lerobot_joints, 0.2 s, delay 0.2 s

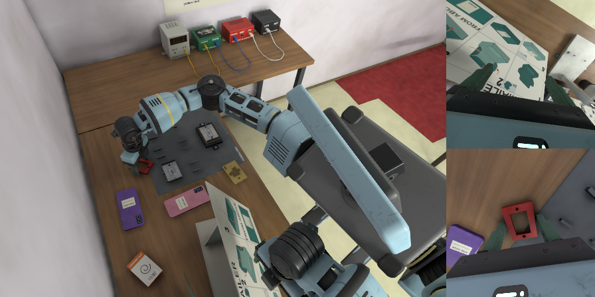R joints -47 104 75 74 -87 85 53, 497 -609 14, -2 -1 -100, -82 -58 2, 65. L joints 154 16 -84 96 -61 100 -96, 431 23 267, 0 0 -100, 0 100 0, 110. Torso joints 272. Base. Camera 639 82 984, -37 -47 -80, -81 59 2
{"right_j1.pos": -46.8, "right_j2.pos": 104.2, "right_j3.pos": 75.4, "right_j4.pos": 74.4, "right_j5.pos": -86.8, "right_j6.pos": 84.6, "right_j7.pos": 53.1, "right_grip.pos": 59, "left_j1.pos": 153.7, "left_j2.pos": 16.5, "left_j3.pos": -83.6, "left_j4.pos": 95.9, "left_j5.pos": -60.9, "left_j6.pos": 100.5, "left_j7.pos": -96.2, "left_grip.pos": 100, "t1.pos": 272.2, "forward.pos": 0.0, "left.pos": 0.0, "turn_left.pos": 0.0}

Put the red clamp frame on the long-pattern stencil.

{"right_j1.pos": -46.1, "right_j2.pos": 104.1, "right_j3.pos": 75.4, "right_j4.pos": 74.5, "right_j5.pos": -86.9, "right_j6.pos": 85.4, "right_j7.pos": 53.1, "right_grip.pos": 45, "left_j1.pos": 153.7, "left_j2.pos": 16.5, "left_j3.pos": -83.6, "left_j4.pos": 96.0, "left_j5.pos": -60.9, "left_j6.pos": 100.5, "left_j7.pos": -96.2, "left_grip.pos": 100, "t1.pos": 272.2, "forward.pos": 0.0, "left.pos": 0.0, "turn_left.pos": 0.0}
